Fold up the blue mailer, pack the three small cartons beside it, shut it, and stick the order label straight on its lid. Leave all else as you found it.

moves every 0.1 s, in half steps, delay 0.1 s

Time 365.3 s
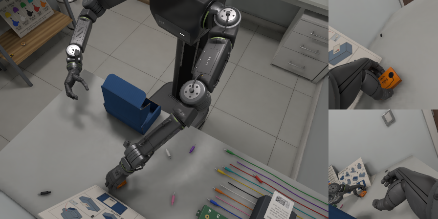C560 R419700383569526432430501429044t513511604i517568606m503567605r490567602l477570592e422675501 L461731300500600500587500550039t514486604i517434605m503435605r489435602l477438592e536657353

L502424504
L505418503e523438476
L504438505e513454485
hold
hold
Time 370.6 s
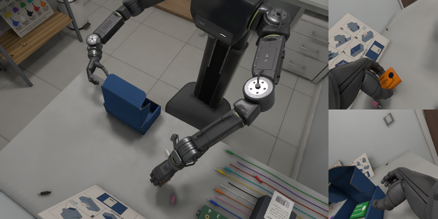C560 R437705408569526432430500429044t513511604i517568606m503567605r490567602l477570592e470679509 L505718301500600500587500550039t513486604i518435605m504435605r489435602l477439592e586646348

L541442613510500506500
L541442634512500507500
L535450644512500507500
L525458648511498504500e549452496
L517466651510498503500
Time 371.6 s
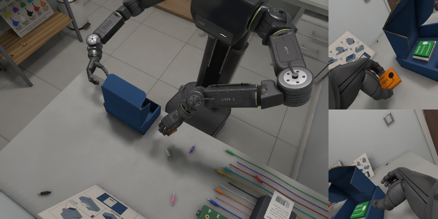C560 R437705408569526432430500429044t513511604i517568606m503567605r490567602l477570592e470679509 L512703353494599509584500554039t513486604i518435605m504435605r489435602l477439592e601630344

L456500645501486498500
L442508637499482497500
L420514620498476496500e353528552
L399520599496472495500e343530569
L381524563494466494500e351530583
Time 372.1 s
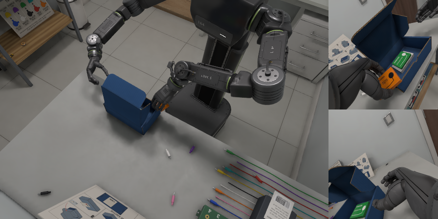C560 R436705408569526432430500429044t513511604i517568606m503567605r490567602l477570592e470678509 L500704379495600508577499564039t513487604i518435605m504435605r489435602l477439592e576634351

L369528526491464492500e360532595
L368526484488462493500
L375520456490464494500
L412512456492474498500
hold
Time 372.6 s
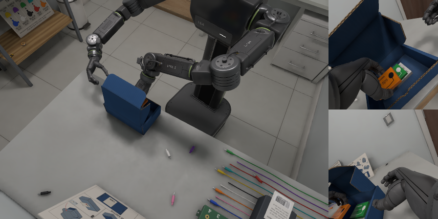C560 R436705408569526432430500429044t513511604i517568606m503567605r490567602l477570592e470679509 L475710381500600502559499580039t513487604i518435605m504435605r489435602l477439592e554641368

L484502484497494501500
Lt501479495i499511499m500508498r501504500
hold
hold
R501468487509498512500r500501500 L500528500497500501500e503542506
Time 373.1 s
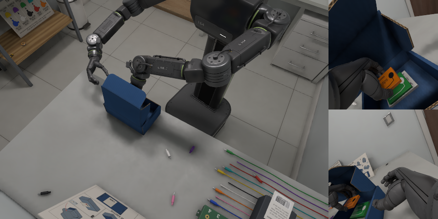C560 R437705408569526432430500429044t513511604i517568606m503567605r490567602l477570592e470679509 L471710378500600500556500583039t513486604i517435606m504435605r490435602l477439592e552642370

R501440470519496523500t499499500i500501499m501501500r500502500l500501500 L498556499e504572514
R501416459526496531500 L499568497e503584518
R501408454528496535500i500502500m500502500l500502500 L501564498t500484497i500509499m500506499e505576519
R501408454529496538500t500499500l500501500 L503542499t500494500i500503500m500502500r500501500e506552513
R501408454529496538500t500499500m500502500r500501500l500501500 L504518500t500501500i500499500m500499500r500499500l500499500e506528506
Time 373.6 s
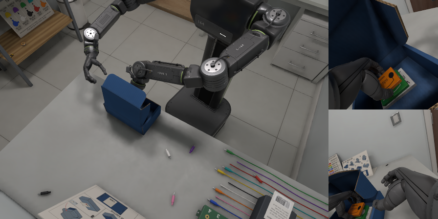C560 R436694402565545439432499427046t512510604i517569605m503569605r490569602l477571592e463666508 L470720378500600500556500583040t513487604i517434606m504435606r490435603l477439592e553655373

R505412452529496538500 L504478500t500501500i500499500m500499500r500498500l500498500e506512497
R508416449531496539500t500498500i500501500m500502500r500502500l500501500 L510444503501500503500t500499500r500499500l500499500
R514424448531496539500m500501500l500501500 L530420515508494507500t500499500i500499500m500499500r500499500l500499500e519460463
R519430446531496539500t500498500i500502500m500501500r500502500l500502500 L559412529515488511500t500503500i500496500m500496500r500496500l500496500e532428445
R525436445529496538500m500501500l500501500 L587416536518484513500t500509499i500490499m500491499r500491500l500487500e545402434
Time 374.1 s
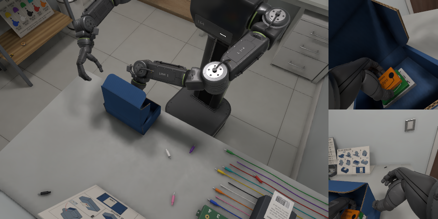C560 R437679392552572454435498424050t512508604i517570605m503571605r490571602l477573592e457654499 L472713379498600501555500584044t513489605i517432606m504433606r490433603l477438592e556651368

R532444445529496538500t500498500m500502500l500501500 L606424536521482512500t499504500i500497500m500497500r500497500l500491500e554390434
R537452443529494538500t500499500r500501500 L621436526519482511500t499506500i500495500m500494500r500494500l500492500
R543460442531494539500t500498500i500501500r500501500l500501500 L631450513520484509500m500497500e568386449
R551468439531494539500t500499500 L636470495517486510500t500508500i501492500m500491500r500491499l500493498e580384454
R559476437531494539500r500501500 L635488474516490509500t500503500i501497500m500497500r500496499l500496499e588390459
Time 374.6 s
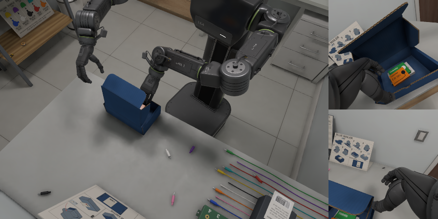C560 R442670381533590472439498421053t512506604i517572605m503573605r490573602l477575592e455646483 L492700385487598512546495589060t512497605i517424606m503424605r489425603l477425592e569630356

R568488438529494538500 L618512448515494513500t500507500i500493500m500493500r500493500l500493497e606442452
R574496436529494538500 L591532426514500520500t500503500i500496500m500496500r500496500e617490449
R582506434529494538500e524460398 L542544411514504529500t500508499i500494499m500491499r500491500l500494497e608530453
R583512437527494537500e529448401 L494548406511508536500t500507499i500494499m500492500l499494497e582556466
R563510455521496528500e524456426 L450544411511512541500m500494500r500494500l499494497e551568479
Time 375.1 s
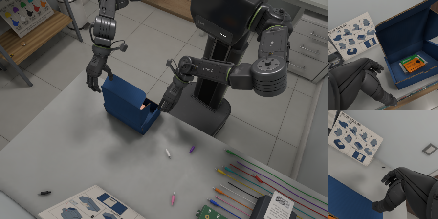C560 R455669369509599493442499418054t512506604i517572605m503573605r490573602l477575592e458639464 L509704373473594521545493589079t512506604i518415605m503414605r489414602l477418589e589627347

Re516472456 L428538424508512542500e523570488
L439524449505508531500e506552497
Le503534499
R502498504 L484504491
hold
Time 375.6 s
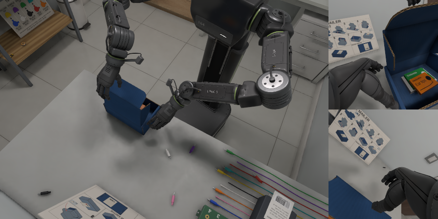C560 R460670365499600500444500417054t512506604i517572605m503573605r490573602l477575592e460635459 L498709361456585528552498586081t512510603i518411604m503410606r489410602l476412586e592637345

hold
hold
hold
hold
L499498502
hold
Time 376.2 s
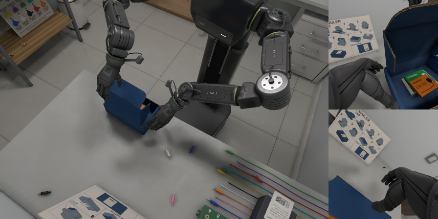C560 R461670365500600500444500417054t512506604i517572605m503573605r490573602l477575592e460635459 L497710361455585528551499586081t512510603i518411604m503410606r489410602l476412586e592637345

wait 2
R502508504 L496514507
R504518505e500498500 L491528511
R506526506501500498500e499500502 L491536511
R506526506e500494500 L493532508
R506522506 L497522505
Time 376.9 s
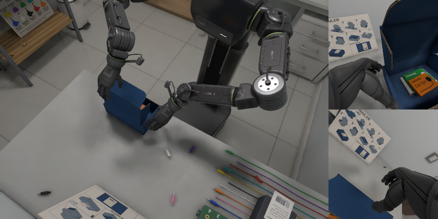C560 R461673365500600500444500417054t512506604i517572605m503573605r490573602l477575592e460635460 L496714362455585528551499586081t512510603i518411604m503410606r489410602l476412586e590641346

R509520512
R524524535 L501508503500500500500
R540532560
R548544576 Li499500500
R554556582500498500500e482514559 L500506504
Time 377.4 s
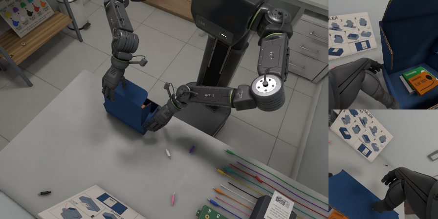C560 R465678371500600500444500417054t512506604i517572605m503573605r490573602l477575592e458637466 L496715362455585529552498586081t514511603i518411604m503410606r489410602l476412586e589641346

R552568578e485508554
R549578572e490512541 Lt497498501
R535576555
R523568536
R512558519495500501500
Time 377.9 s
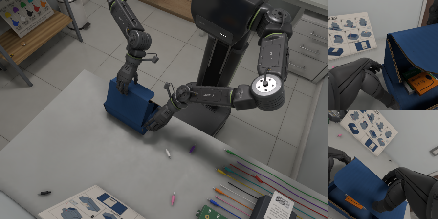C560 R474692385499600500444499417056t512505604i517573605m503573605r490573602l477575592e456640474 L496715362455585529552498585081t513511603i518411604m503410606r489410602l476412586e589641346

R505552507489500507500
R499546497485500510500t501502501i501499500
R493540492486500508500 Lt497498500
R489536487r500498500l500499500
R489532487494500503500t501510500i500498500m500499500r500495500l500495500 Li499501500
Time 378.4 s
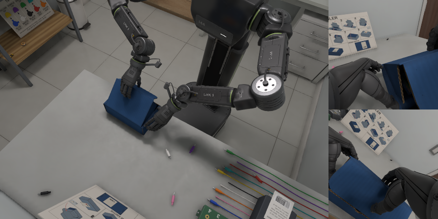C560 R475701385495600492444491417060t512501604i518573605m503573605r490573602l477575592e456646475 L496715362455585529552498586081t513511603i518410604m503410606r489410602l476412586e589641346

R493530492488500509500t501513500i499497500
R500530500483500513500m500498500
R502524504484500512500t500510500i499497500r500499500 Lt497498500
Rm500498500r500499500 Li499503501
Rt500508500 Lt497497501i499504501
